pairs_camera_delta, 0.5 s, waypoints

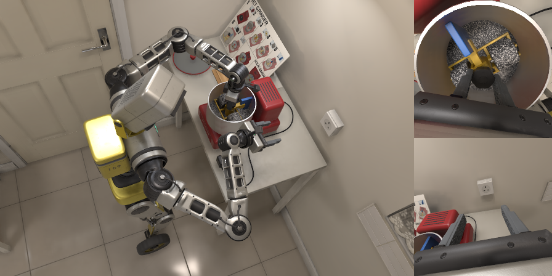R 248 -22 1338, 83 -17 54, 42 82 -38, 70. L 106 -152 1537, -8 46 89, -35 82 -45, 40. Base. Camera 1491, 7 -46 -89

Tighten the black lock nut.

R: position x=+1 y=+0 z=+0 | L: position x=+1 y=+2 z=-1 rotation rx=-4.9 ry=+29.5 rz=+57.4 grip=-39 | base forward=+0 left=+0 turn_left=+0.0
